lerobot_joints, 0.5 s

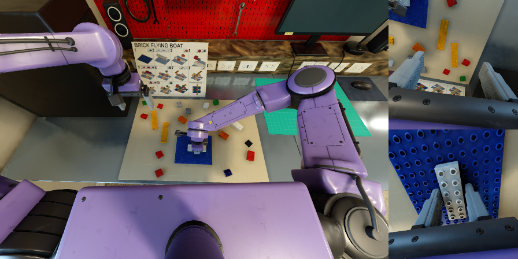R joints 98 16 56 116 64 68 -5, 335 -21 38, 0 0 -100, 100 -6 0, 40. L joints 154 45 39 121 -28 -87 76, 411 200 300, 0 0 -100, 0 100 0, 94. Torso joints 838. Base. Head -1 63. Camera 114 -1 683, 45 -1 -89, -2 -100 0
{"right_j1.pos": 98.2, "right_j2.pos": 16.1, "right_j3.pos": 55.7, "right_j4.pos": 116.3, "right_j5.pos": 63.9, "right_j6.pos": 68.1, "right_j7.pos": -5.1, "right_grip.pos": 43, "left_j1.pos": 153.6, "left_j2.pos": 45.0, "left_j3.pos": 38.6, "left_j4.pos": 121.2, "left_j5.pos": -28.1, "left_j6.pos": -87.2, "left_j7.pos": 76.4, "left_grip.pos": 100, "t1.pos": 837.7, "forward.pos": 0.0, "left.pos": 0.0, "turn_left.pos": 0.0, "pan.pos": -1.3, "tilt.pos": 63.1}

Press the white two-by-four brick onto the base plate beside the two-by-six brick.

{"right_j1.pos": 100.9, "right_j2.pos": 17.7, "right_j3.pos": 57.3, "right_j4.pos": 118.4, "right_j5.pos": 66.3, "right_j6.pos": 69.9, "right_j7.pos": -6.3, "right_grip.pos": 43, "left_j1.pos": 153.6, "left_j2.pos": 45.0, "left_j3.pos": 38.6, "left_j4.pos": 121.3, "left_j5.pos": -28.3, "left_j6.pos": -87.1, "left_j7.pos": 76.5, "left_grip.pos": 100, "t1.pos": 838.3, "forward.pos": 0.0, "left.pos": 0.0, "turn_left.pos": 0.0, "pan.pos": -1.2, "tilt.pos": 63.0}
